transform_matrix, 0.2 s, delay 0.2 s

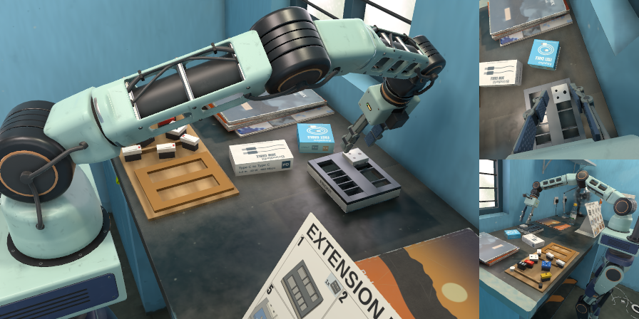R 688 145 89, 0 46 -89, 100 0 0, 53. Base. Camera 63 -614 705, 32 75 -58, 92 -40 0
matrix: -0.002 1.000 0.002 0.688 0.890 0.001 0.456 0.145 0.456 0.003 -0.890 0.089; gripper: 0.053
base: 0.000 0.000 0.000

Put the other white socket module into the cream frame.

matrix: 0.082 0.996 0.037 0.653 0.887 -0.090 0.453 0.176 0.454 -0.005 -0.891 0.110
